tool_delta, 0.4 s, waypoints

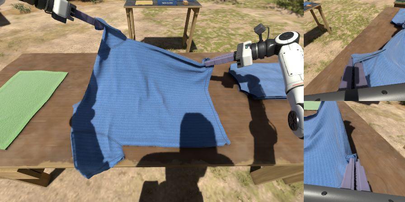R 269 340 542, -75 53 39, 46 0 89, 3. L -216 192 594, 61 57 54, 66 0 -75, 3. Base. Head 0 49. Camera 1266, 0 75 66, 100 0 0

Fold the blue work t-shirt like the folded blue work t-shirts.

R500499499500500500497 L500502497499500500497 B500500500
